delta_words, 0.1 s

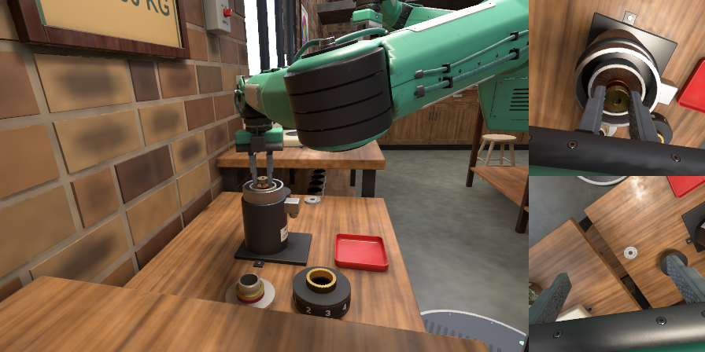R 295 -38 885, 0 100 0, -61 0 -79, 110. L -19 230 677, 0 100 0, 99 0 -11, 26. Camera 429, -2 32 95, 100 6 0

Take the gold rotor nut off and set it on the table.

R right 0 tipaway 0 L right 1 up 6 tipaway 0 close 26
